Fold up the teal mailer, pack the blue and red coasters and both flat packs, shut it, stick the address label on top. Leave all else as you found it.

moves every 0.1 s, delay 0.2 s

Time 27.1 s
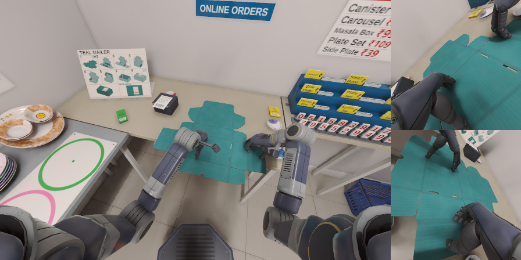C550 R571646336508599492432511573046t515516624i521576626m503578625r488578622l473580609e565627260 L506647345500600500461500408096t515512623i521394624m504398625r487393622l472396602e453627264 E500550

R501505508499501499500 L501505509498501501500m500494499
R501505509499502499500m500501500 L501505511
R501504507i499508500 L500505509498501500500m500499500
R501504504 L500505505m500501501
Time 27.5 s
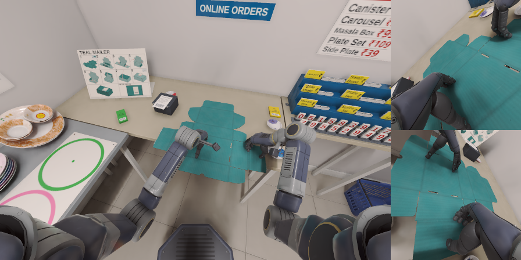C550 R571646338508599492433511573047t515516624i521577625m504579625r488578622l473580609e565626262 L507647347500600500461500408096t515512623i521394624m504389625r487393622l472396602e453626266 E500550

Lm500502501
Rm499500501 Lm500502501
L499505499m500502501
Lm500503501
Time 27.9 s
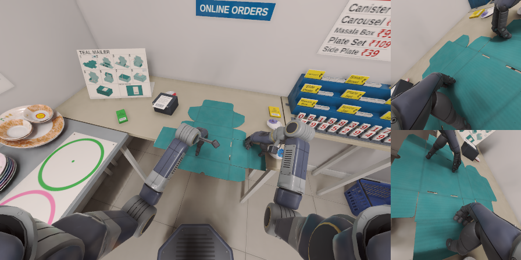C550 R571646340508599491434512574048t515516624i521578625m505579625r488578622l473580609e566626263 L507647350500600500460500408096t515512623i521394624m504390625r487393622l472396602e454625268 E500550

Ri500506501
R501499500499501499500t500494500i500512500m500507500r500506500l500506500 L499501498m500504501
R500483501499503499500t500485500i500523499m499518500r500515500l500511499 L499490498
R499470504500505499500t500486500i500522497m500516499r500514500l500510499 L498482496m500506501
R497472508501510500500i500505500m500508500 L497484493m500502500
R496481511501516500500i500494501m501501500l500504499 L497493489m500499500
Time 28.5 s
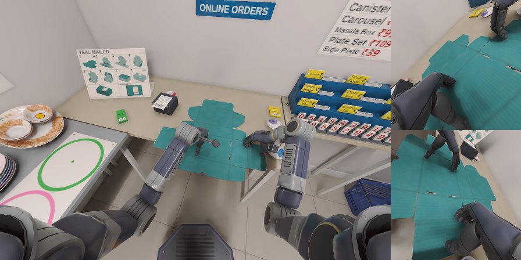C550 R571643340508599491435512575065t515509625i521592625m504586626r488585622l472587609e566625263 L507646349500600499460499408096t515512623i521394624m504393625r487393622l472396602e453625268 E500550

R497486513501518500500i500492501m500499500 L496498489501500500500
R496487514502517500500 L496498490
R496487514502517500500 L496498490
R497486514501517500500 L497498490
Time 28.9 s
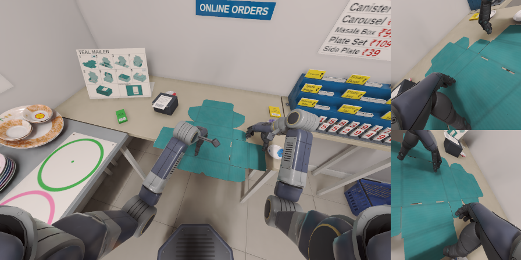C550 R570634345506599490452511587079t515500624i521595625m504594626r488593622l472593608e567623268 L506642346500600499460499408096t515512623i521394624m504394626r487393622l472396602e453625266 E500550

R497486514501517500500 L497499490501500500500
R496487513502517500500 L496499490
R496487513502517500500 L496498490
R497487513501517500500 L496498490
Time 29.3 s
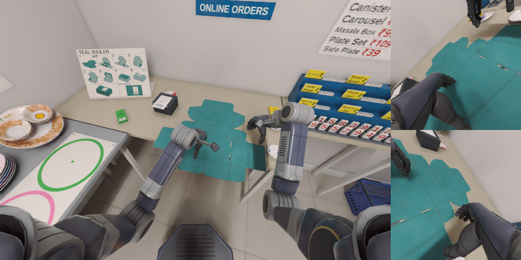C550 R569628351503600491477510597078t515500624i521594625m504594625r488593622l473593608e566622272 L504641341500600500460500408096t515512623i521394624m504394626r487393622l472396602e452627263 E500550

R497486513501517500500 L496498490
R496486513502517500500 L497498490501501499500
R496487513502517500500 L497498490
R497486517501514500500 L497500491
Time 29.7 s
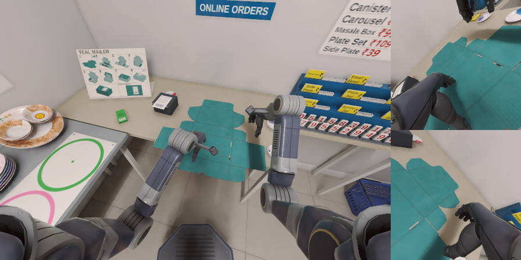C550 R568622358501600492503508600078t515500624i521594625m504594625r488593622l473593608e565619278 L503640337500600500460500408096t515512623i521394624m504394626r487393622l472396602e451628260 E500550

R497483528500508500500 L497509494
R497482538500503499500 L499515497501500500500
R497482541 L499517498502500500500
R497484538501500500500 L499515498505500499500
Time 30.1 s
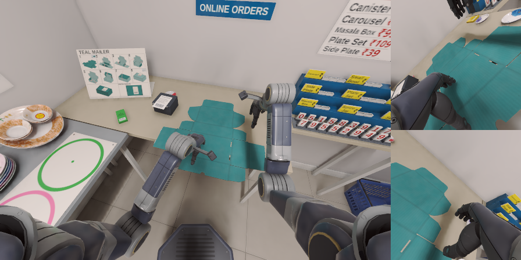C550 R566616367499600494523506597078t515500624i521594625m504594625r488593622l473593608e563613287 L502641334501600501459502409096t515512623i521394624m504394626r487393622l472396602e450629256 E500550

R498487530 L498510496511500497500
R499492523 L499506494516500496500
R499499521 L499505494517500496500
R500504522500500500500 L499505495517500496500
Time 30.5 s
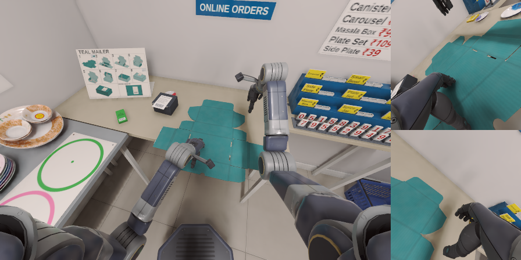C550 R565610382499600493524507597078t515500624i521594625m504594625r488593622l473593608e563601298 L502648334502600507459507409096t515512623i521394624m504393626r487393622l472396602e447630246 E500550

R501508523499500500500 L498506496517499495500
R500509520 L498506497515500496500
R499506510 L499504497508500498500
R500501502 L500501498503500499500
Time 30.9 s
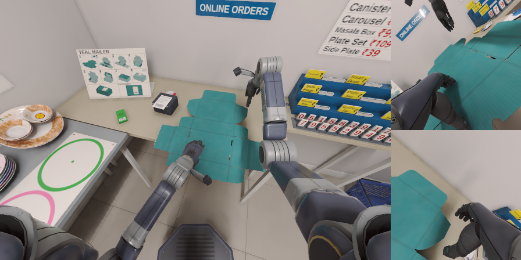C550 R566610394499600492524508597078t515500624i521594625m504594625r488593622l473593608e562593304 L501650333509593536461536415096t515512623i521394624m504393626r487393622l472396602e442630231 E500550

hold
L500500500500500500500
hold
hold
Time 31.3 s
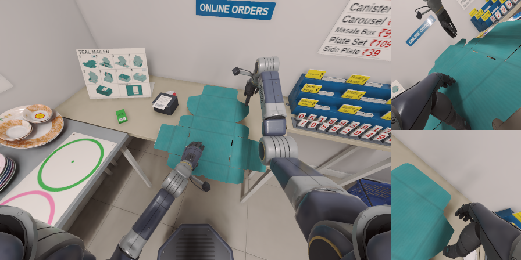C550 R566612397499600492524508597078t515500624i521594625m504594625r488593622l473593608e562591305 L502650332511590543462543418096t515512623i521394624m504393626r487393622l472396602e441629226 E500550

R499499497 L499500499t501499500
R499498495
R499498496
hold
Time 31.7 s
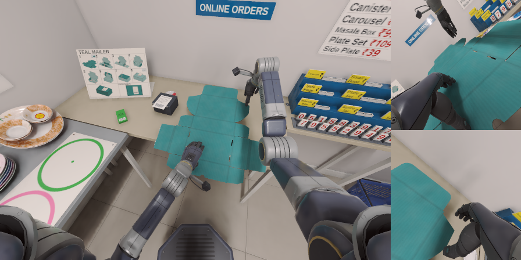C550 R565612397499600493524507597078t515500624i521594625m504594625r488593622l473593608e562592305 L501651333510590542462543418096t515513623i521394624m504393626r487393622l472396602e441629227 E500550

hold
hold
hold
hold
Lt501498500
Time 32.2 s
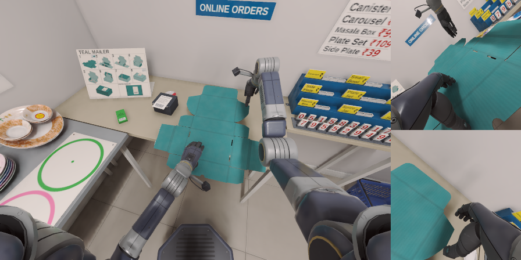C550 R565612396499600493524507597078t515500624i521594625m504594625r488593622l473593608e562592304 L501651333511590542462543418096t515513622i521394624m504393626r487393622l472396602e441629227 E500550

hold
Lt501497501
hold
Lt501496501
hold
Lt500497500
hold
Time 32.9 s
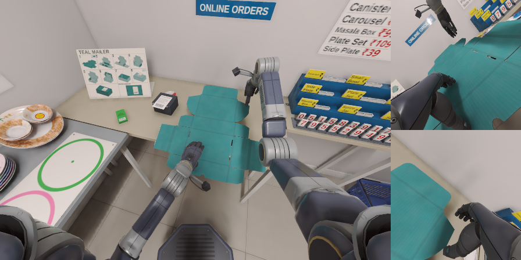C550 R565612396499600493524507597078t515500624i521594625m504594625r488593622l473593608e562592304 L501651333511590542462543418096t516511623i521394624m504393626r487393622l472396602e441629227 E500550

hold
hold
hold
hold
hold
hold
hold
Lt499499500
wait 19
R501511504496500501500 L500499500
R502522510493500503500 L501499500501500499500
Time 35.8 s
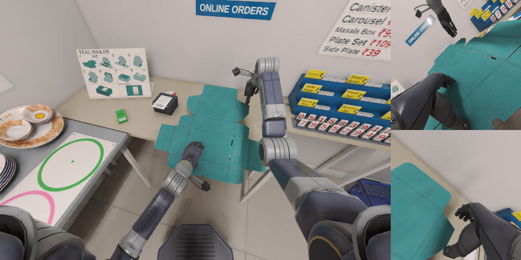C550 R565612396499600493524507597078t515500624i521594625m504594625r488593622l473593608e562592304 L501651333511590542462543418096t516508623i521394624m504393626r487393622l472396602e441629227 E500550

R502525511492500503500 L501500500502500499500
R502524509492500502500 L500500500
R501519504491500502500
R499514496490500503500
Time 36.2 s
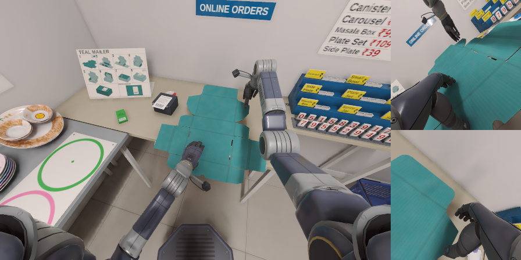C550 R566620400496599483524517596078t515500624i521594625m504594625r488593622l473593608e561586308 L502650333511589543462544419096t515509623i521394624m504393626r487393622l472396602e441629226 E500550

R496509485491500503500
R494506478492500502500t500504500i500494500m500496500r500496500l500496501 L500499500499500500500
R496501483t500505500m500495500 L500498501494500502500
R498495492500500500500t500508500i500491500m500492500r500492500l500494501 L500497502488500503500
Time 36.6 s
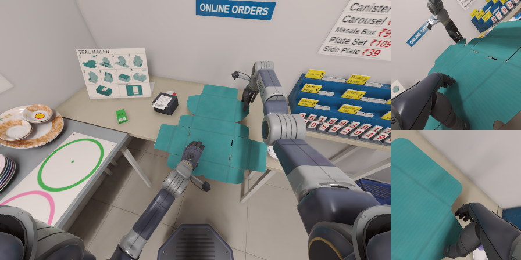C550 R566626398492595469522532592078t515500624i521594625m504594625r488593622l473593608e561575312 L502650333511589544462544419096t515508623i521394624m504393626r487393622l472396602e441629226 E500550

R499493496502500499500t500503500i500497500m500499500r500493500l499498500 L501496503485500504500t500502501
R499492496503500499500t500514500i500492501m500497500r500493500l499499499 L501495503484500504500t500504501
R498489493503500499500t501526497i500486499m500493499l499500498 L501495502483500504500t500503500
R497486491503500499500t502534493i500480498m500489499r500497500 L500495502483500505500
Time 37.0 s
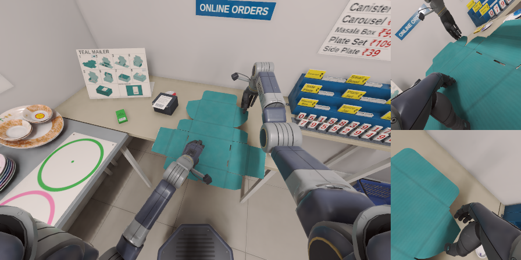C550 R564626394492594467523534591064t515507624i520585625m504587625r488585622l473583611e561582310 L502650334507595529461529413096t515509623i521394624m504393626r487393622l472396602e443630235 E500550

R497485489503500500500t500494500i501502500m500496500l499503498 L500495502484500505500t500501500
R497486489502500500500l500501499 L500496502485500504500
R498491493i500510501 L500502501490500503500m500501500
R499496498l500499500 L500510499495500502500m500501500
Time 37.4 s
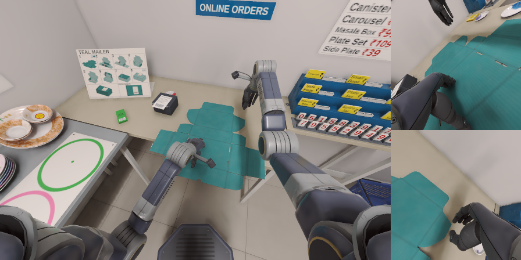C550 R564621391493596471523530593024t516535621i521569624m504579625r488581622l473582609e561588307 L502648334501600507460507409096t515511623i521394624m504393626r487393622l472396602e448630251 E500550

R500499499500500500500 L499517498
L499521498
L498520497495500502500
R500501502 L498519496
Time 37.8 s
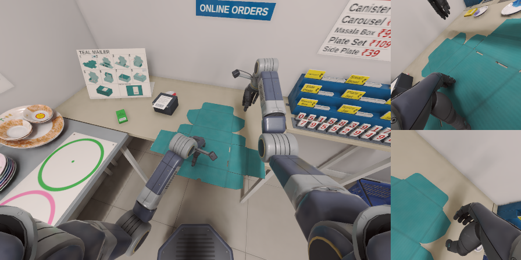C550 R563618389493596473523528593051t515514624i521580625m504580625r488581622l472583609e561589307 L503647336499600498460498409096t515512623i521394624m504395624r487393622l472396602e450629257 E500550

Lm500499503
hold
Lm500499504
hold
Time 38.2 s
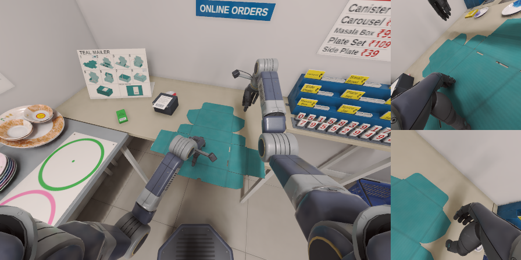C550 R563618390493596473523528593051t515514624i521580625m504580625r488581622l472583609e561589307 L503648336500600500460500408096t515512623i521394624m504395623r487393622l472396602e450629256 E500550

R500500501 Lm500498504
R500500502 Lm500497504
Lm500496504
hold
Lm500495502
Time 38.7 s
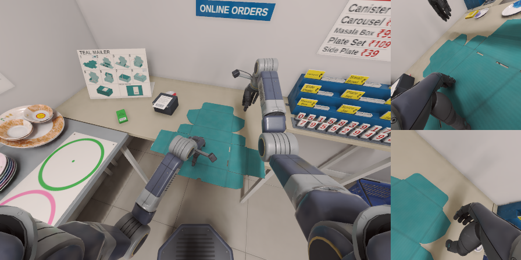C550 R563618390493596473523528593051t515514624i521580625m504580625r488581622l472583609e561589308 L503647336500600501460501408096t515512623i521394624m504396625r487393622l472396602e450629256 E500550

R501501502
R502504493502497500500t500503500i500499500r500498500l500498500 Lm500495501
R503508476505492500500t500509500i500496500m500498500 Lm500494501
R504511462507487501500t500503500i500498500m500499500r500498500l500498500
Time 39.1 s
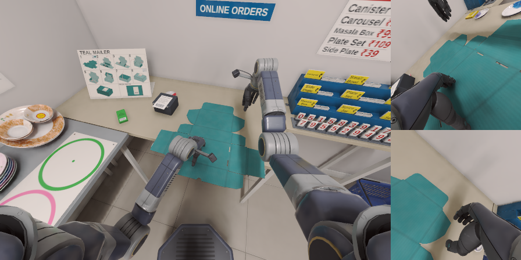C550 R564618390493596473522527594051t515514624i521580625m504580625r488581622l472583609e561589308 L503647336500600501460501408096t515512623i521394624m504396626r487393622l472396602e450629256 E500550

R504512457507485501500t500499500m500498500 Lm500493501
R505513457507485501500e508540460
R505513457508485501500 Lm500493501
R504513457507485501500
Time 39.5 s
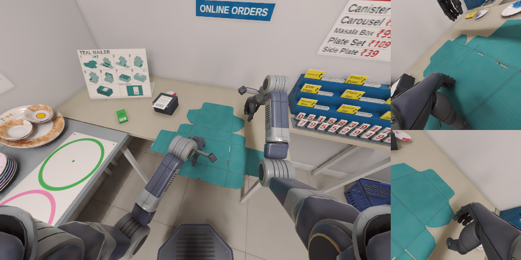C550 R565622374497599484504516599046t515517624i521578625m504579625r488579622l472580609e564607295 L503647336500600501460501408096t515512623i521394624m504395626r487393622l472396602e450629256 E500550

R505513457507485501500 Lm500493500
R505513457507485501500
R505513458507485501500 Lm500493500
R505513459507484501500 Lm500493501
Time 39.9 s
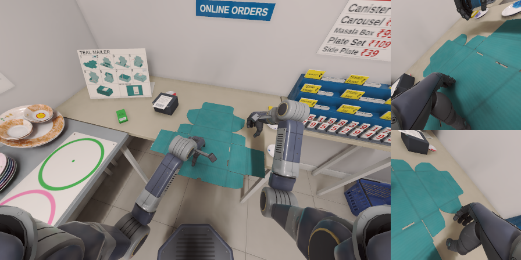C550 R568627354498600496481503598047t515516624i521578625m504578625r488578622l472580609e565621275 L503647336500600501460501408096t515512623i521394624m504394625r487393622l472396602e450629256 E500550

R504513462505485500500
R502513469502485499500
R499512480497485497500
R496511488492486496500
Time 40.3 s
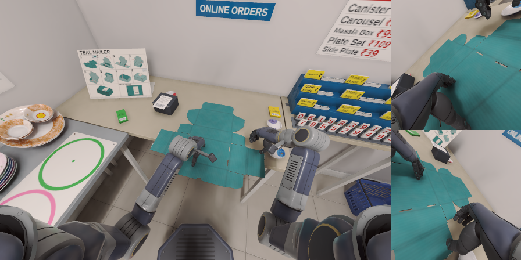C550 R569632336498600506459494591047t515516624i521578625m504578625r488578622l472580609e560629257 L503647336500600501460501408096t515512623i521394624m504393625r487393622l472396602e450629257 E500550

R495510492491486495500
R495512493491487495500 Lm501493501
R496513493493489496500
R498515496495492497500
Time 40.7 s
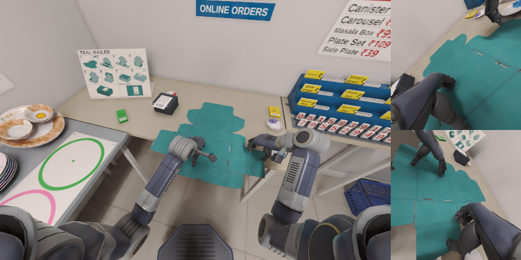C550 R568637329504600496440505580047t515516624i521578625m504578625r488578622l472580609e560629256 L503647336500600501460501408096t515512623i521394624m504394625r487393622l472396602e450629257 E500550

R499519499
R500518501
R500510502
hold
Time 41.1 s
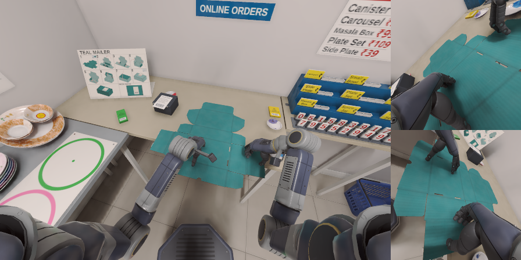C550 R567644327509599491433512573047t515516624i521578625m504578625r488578622l472580609e560629255 L503647336500600501460501408096t515512623i521394624m504394625r487393622l472396602e450629257 E500550

Lm500493502
hold
R501501502
R501502502 L499520499
R501505502 L500511500495500502500
R500508502 L500501501499500500500m501492500
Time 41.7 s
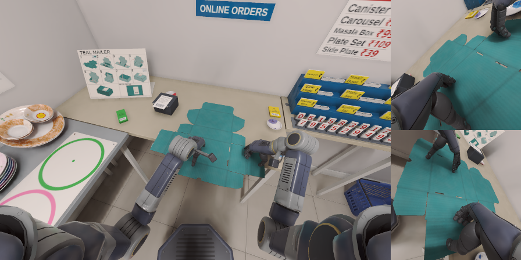C550 R567645327509599491433512573047t515516624i521578625m504578625r488578622l472580609e560629254 L503647336500600501460501408096t515512623i521394624m504394626r487393622l472396602e450629257 E500550

L501500502499501500500
L501501501m500500499
L500502499499500500500m499506499
R501503499i500504501 L500502499m499507499
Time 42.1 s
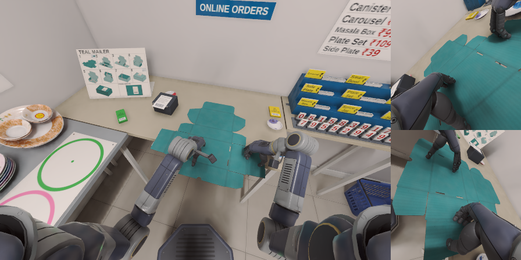C550 R567646326508599491433512573045t515516624i521575625m504577625r488578622l472580609e559629252 L503647336500600502459502409096t515512623i521394624m505386626r487393622l472396602e449629254 E500550

R504503506 L502503506
R507503514i499504501 L506503514m500505500
R509504520 L508503520m500503500
R510504522i499504500 L509504522
